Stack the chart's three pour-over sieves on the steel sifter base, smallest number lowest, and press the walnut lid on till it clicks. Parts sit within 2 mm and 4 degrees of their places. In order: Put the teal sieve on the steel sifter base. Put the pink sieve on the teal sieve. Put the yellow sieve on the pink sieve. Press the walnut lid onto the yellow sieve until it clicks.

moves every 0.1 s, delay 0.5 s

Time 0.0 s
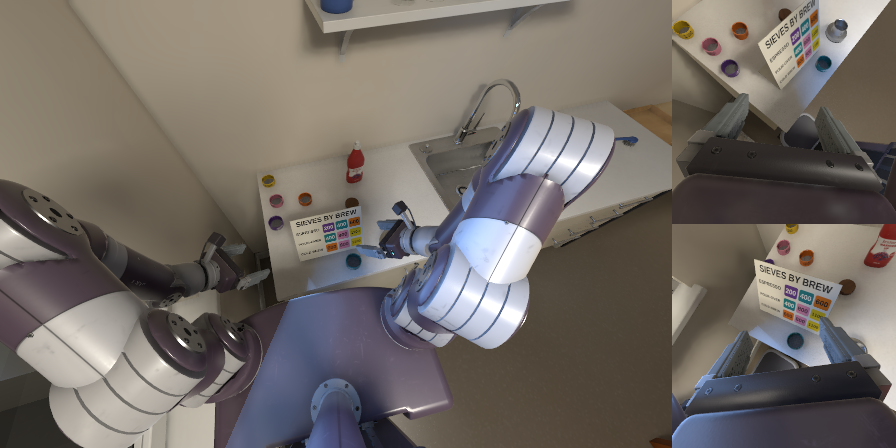C560 R523657329441569542563507577094e553548297 L444657311545574550573503431094e427547272

hold
R500501500 L500501500
R500506500e500507500 L500506500e500507500
R500513499e499513499 L500513499e501513499
R500518499e500519500 L500519499e500519500
R500523500e502523503 L500523500e498523502
R500526500e502526504 L500526500e497525503
R500523500e500523501 L500523500e499523501
R500521500e500521500 L500521500e500521500
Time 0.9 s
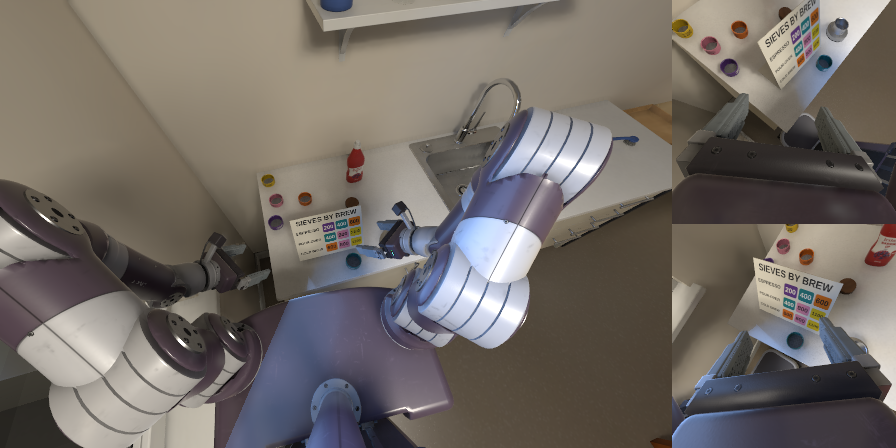C560 R523658329441569542563507577094e553548298 L444657311545574550573502431094e427547272

R500520499e500521500 L500520499e500521500
R500520499e499520499 L500520499e501520499
R500521499e500521499 L500521499e500521499
R500522500e500522500 L500521500e500522500
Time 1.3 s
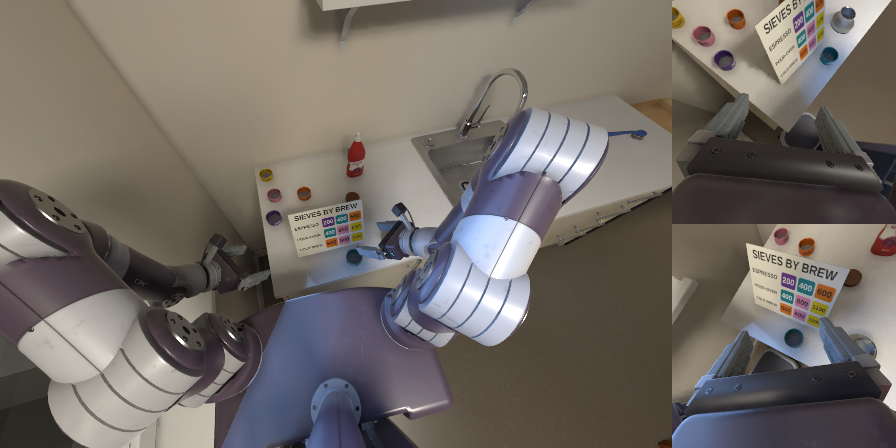C560 R523659329441569542563507577094e554549299 L444659311545574550573502431094e426548273

R500521500e500521500 L500521500e500521500
R500519500e499519499 L500519500e501520499
R500519500e499520499 L500519499e501520499
R500519499e499519499 L500519499e501520499
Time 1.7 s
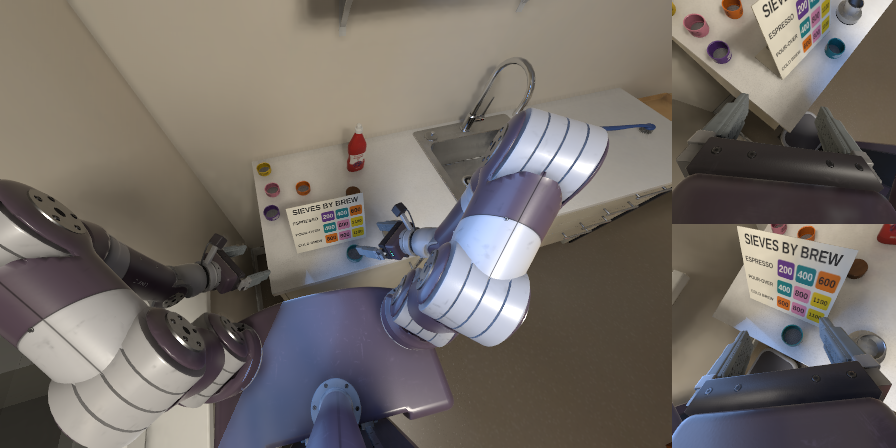C560 R523659329441569542563507577094e554549299 L444659311545574550573503431094e426548273

R500515499e498516496 L500515500e503517497
R500509500e498510496 L500509500e503510497
hold
hold
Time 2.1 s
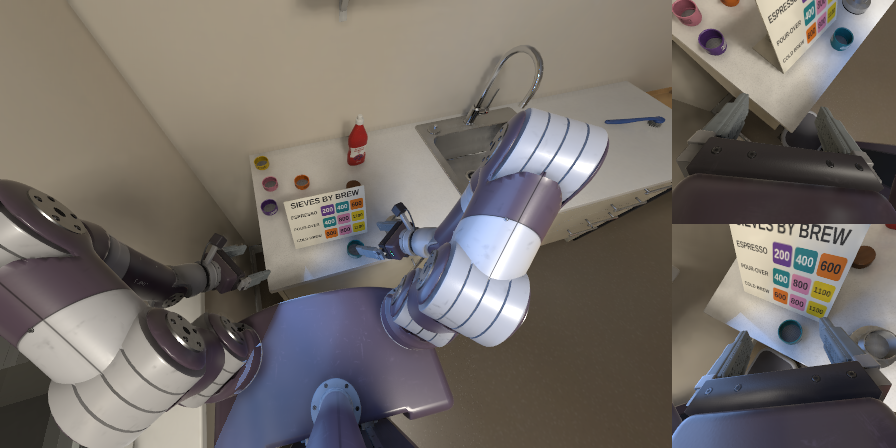C560 R523659329441569542563507577094e554549299 L444659311545574550573503431094e426548272

R498506500497505496500
R497512500494510492500e482498497
R496513499493512491500e480498499
R496513499493513491500e479499501
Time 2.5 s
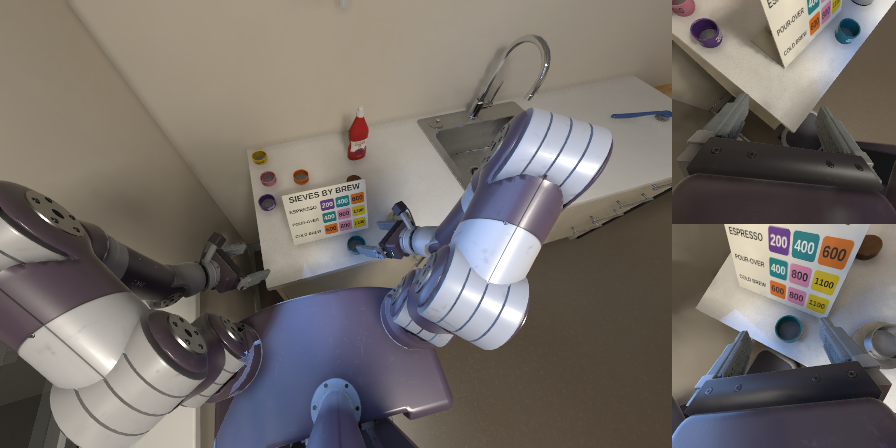C560 R523658329441569542563507577094e553548297 L444657311545574550573503431094e427547272

R497513499493512491500e478499500
R497512499493512491500e478500498
R497512499494512492500e478501500
R497511498494511492500e480502502
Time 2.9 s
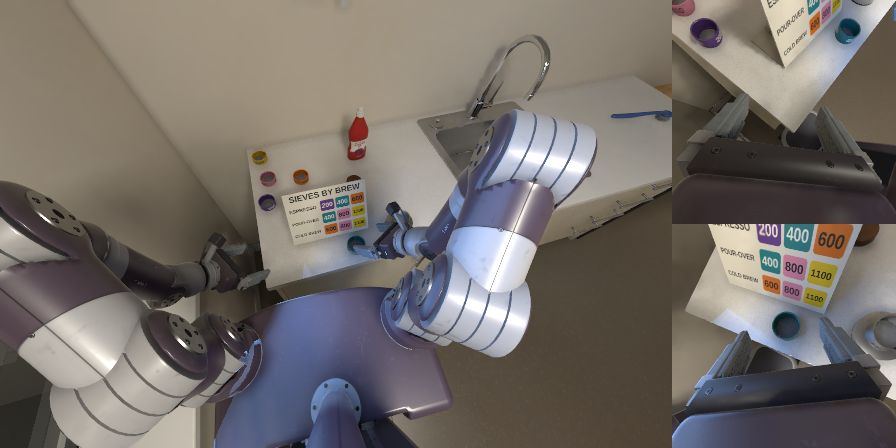C560 R522662329453578542573507568094e547548297 L444658311545574550573503431094e427547272

R498506499496507495500e488501501
R500501500e496500500
R501500500e500500501
hold
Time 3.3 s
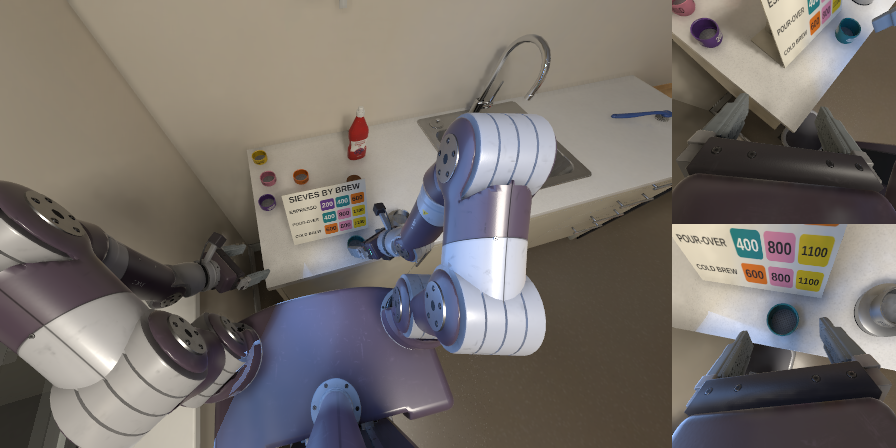C560 R521668329472587540585502553094e537548297 L444657311545574550573503431094e428547271

R500501501
R495507505
R491515510
R491520511
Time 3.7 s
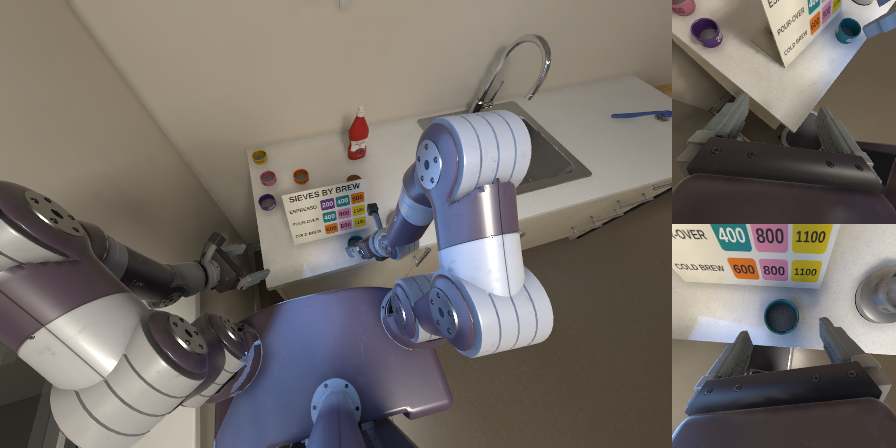C560 R521670328479590539588500548094e534548298 L444657311545574550573503431094e428547271

R492521511
R495517508
R497512505e502516489 Le500500501
R499506502e502509490 Le500500501
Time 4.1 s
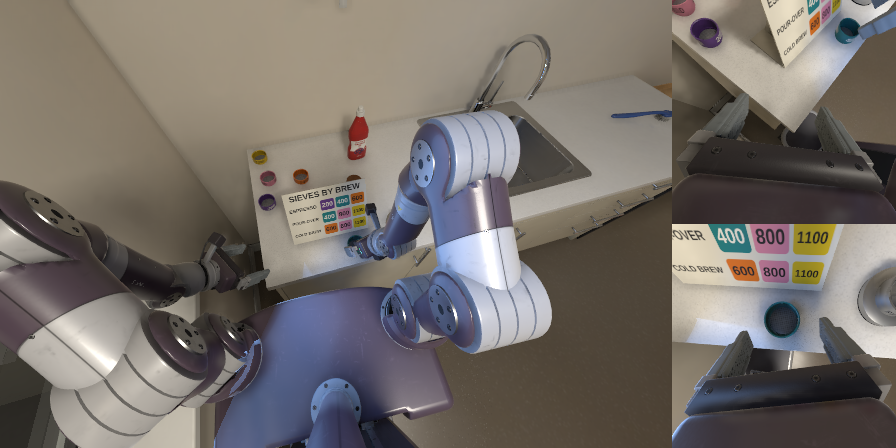C560 R519673331479590539588500548094e532552302 L444657311545574551573503431094e428547272

Re501502496 Le500500501
hold
hold
R500500500500500500461
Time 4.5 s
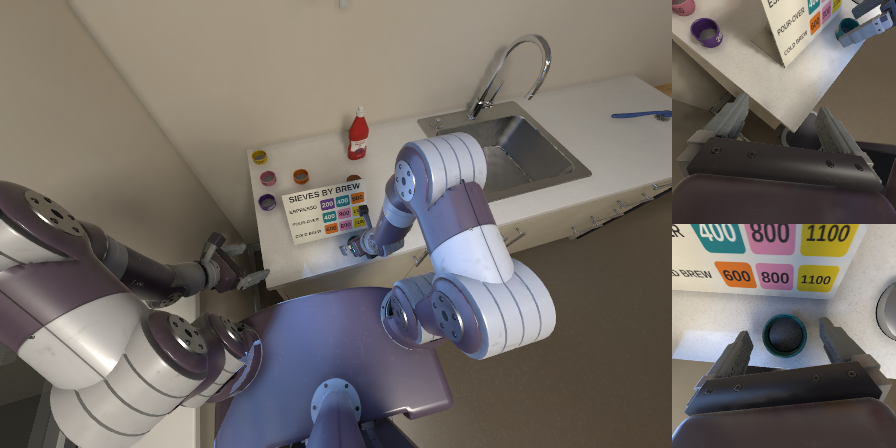C560 R516681335479590539588500548094e531560300 L444657311545574550573503431094e428546271

hold
hold
R500499499500500500494
hold
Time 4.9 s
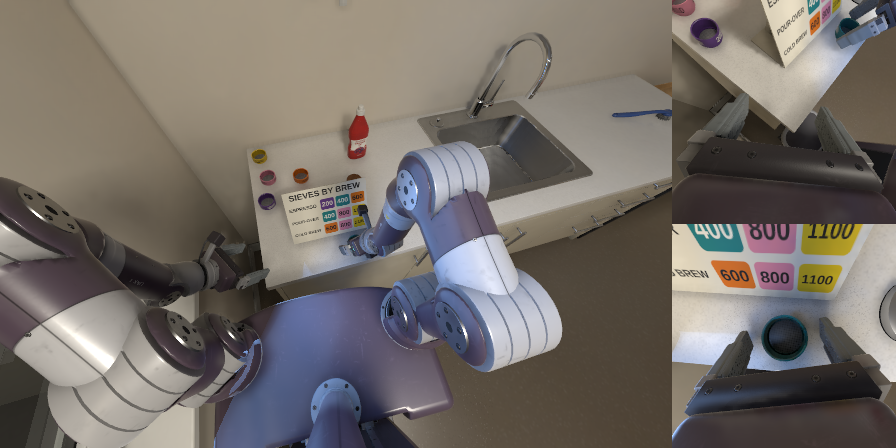C560 R516681335479590539588500548094e532560299 L444656311545574550573502431094e428546272

R500500500500500500493
R501500500500500500504
hold
hold
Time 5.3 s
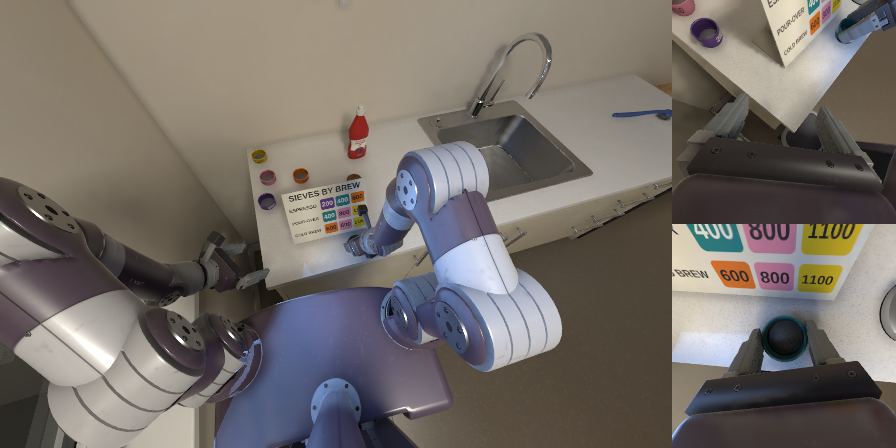C560 R516681335479590539588500548059e532560299 L444656311545574550573502431094e427546272

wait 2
R501488500e502490497
R505478502e505479496 Le501500499
R519476507500502500500
R533478513500505500500
R541481517500506499500
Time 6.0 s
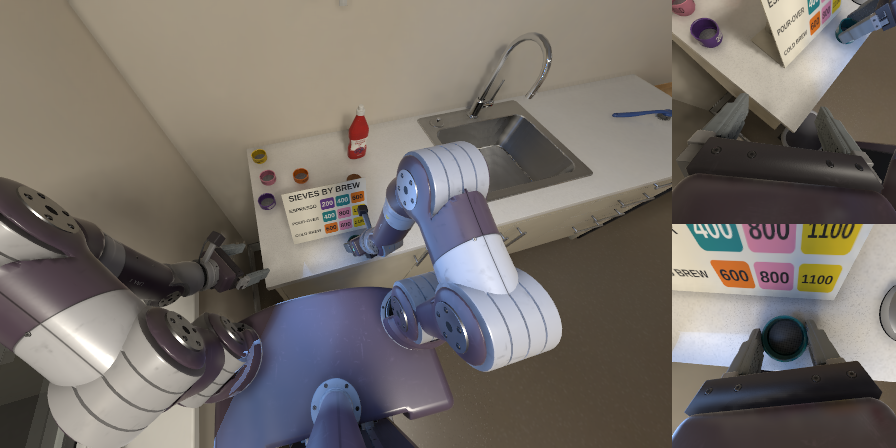C560 R516681335479590539588500548059e532560299 L444656311545574550573503431094e427546272

R544485518500506499500
R544489518500506499500
R542493517500506499500
R535496514500505498500
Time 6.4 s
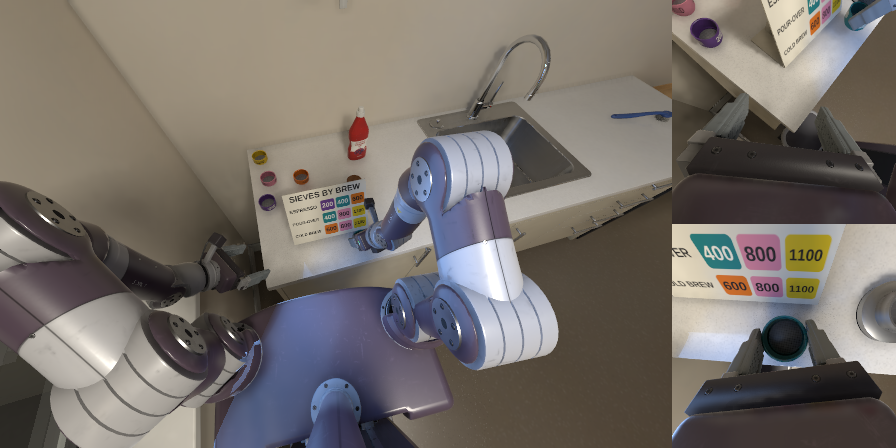C560 R523672338479590539589501545059e537553298 L444658311545573550573502431094e428547272

R525498509500503498500
R513499504500502499500
R504499501
hold
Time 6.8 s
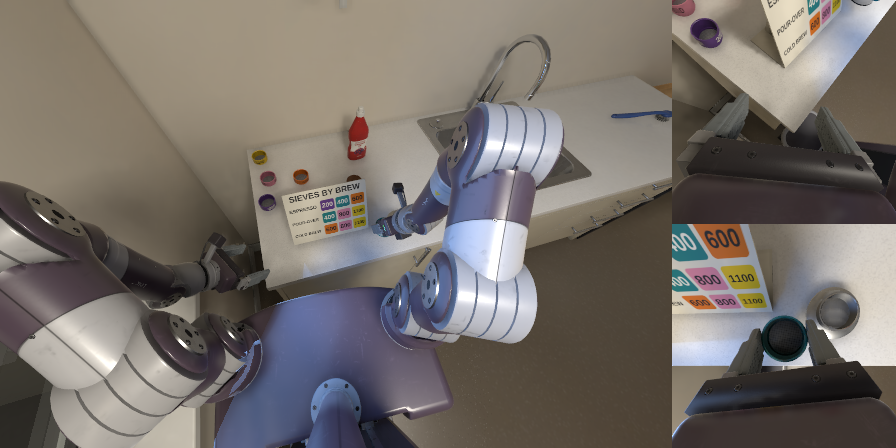C560 R541667345482590541593501538059e547548303 L444657311545573550573503431094e428547271

hold
hold
hold
R506500509
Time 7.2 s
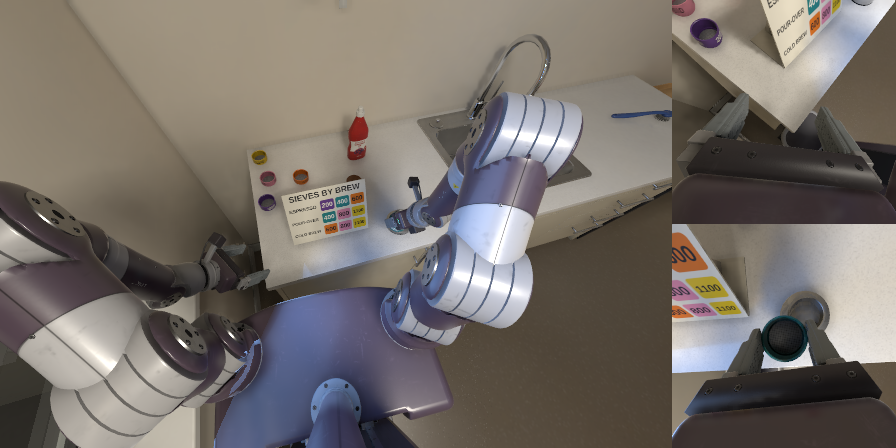C560 R548667348485590541594500535059e550548304 L444657311545574550573503431094e427547271

R511500518
R513500521
R513501520
R508504513e507504514 Le500500499
R503507504
